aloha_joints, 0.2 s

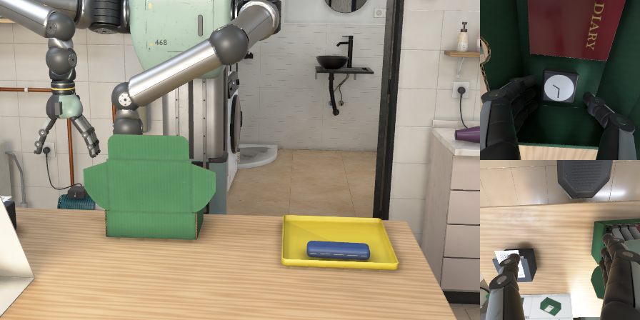R joints 108 53 -117 125 -73 1 68, 423 -257 195, 0 0 -100, -4 100 0, 126, tips 0 -76 145, 23 74 146, 0 74 146, -23 74 146. L joints 82 -7 -116 74 -63 -1 -6, 470 -80 31, -1 0 -100, 100 3 -1, 77, tips 0 47 145, 23 -46 147, 0 -48 147, -23 -45 146. Torso joints 895. Base. Camera 2025 313 595, -97 -7 -25, -7 100 1
[1.434, -0.118, -2.032, 1.295, -1.106, -0.012, -0.100, 0.61, 0.000, 0.047, 0.145, 0.023, -0.046, 0.147, 0.000, -0.048, 0.147, -0.023, -0.045, 0.146, 1.881, 0.921, -2.046, 2.189, -1.282, 0.021, 1.187, 1.00, 0.000, -0.076, 0.145, 0.023, 0.074, 0.146, 0.000, 0.074, 0.146, -0.023, 0.074, 0.146, 0.895, 0.000, 0.000, 0.000]

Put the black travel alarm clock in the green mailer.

[1.546, -0.075, -1.974, 1.427, -1.168, 0.033, -0.027, 0.48, 0.000, 0.034, 0.144, 0.023, -0.039, 0.147, 0.000, -0.042, 0.147, -0.023, -0.038, 0.146, 1.891, 0.923, -2.041, 2.194, -1.290, 0.031, 1.192, 1.00, 0.000, -0.076, 0.145, 0.023, 0.074, 0.146, 0.000, 0.073, 0.147, -0.023, 0.074, 0.147, 0.890, 0.000, 0.000, 0.000]
